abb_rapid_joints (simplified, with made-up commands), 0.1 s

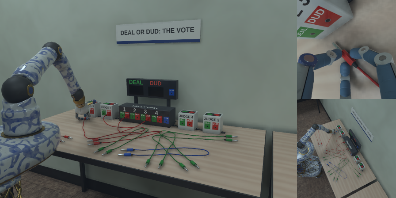R joints -21 59 -6 89 -56 -14 -131, 683 224 15, 55 31 -77, -67 -38 -63, 19, tips 0 -18 146, 16 6 145, -16 6 144. Torso joints 506. Base. Camera -569 -875 489, 88 43 -21, 44 -90 -2
MoveAbsJ [-20.9,59.5,-6.1,89.5,-56.0,-13.9,-130.8], v10, fine, tool0;
g_MoveTo 18.7;
Set_thumb [0.0,-17.8,146.1];
Set_index [16.3,5.8,144.6];
Set_middle [-15.9,5.9,144.4];
Set_torso [506.1];
Set_base [0.0,0.0,0.0];

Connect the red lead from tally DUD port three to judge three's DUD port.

MoveAbsJ [-21.1,60.0,-6.3,89.1,-55.7,-14.1,-130.9], v30, fine, tool0;
g_MoveTo 3.5;
Set_thumb [0.0,-11.5,143.4];
Set_index [8.6,4.7,142.0];
Set_middle [-8.2,4.8,141.8];
Set_base [0.1,0.0,0.0];
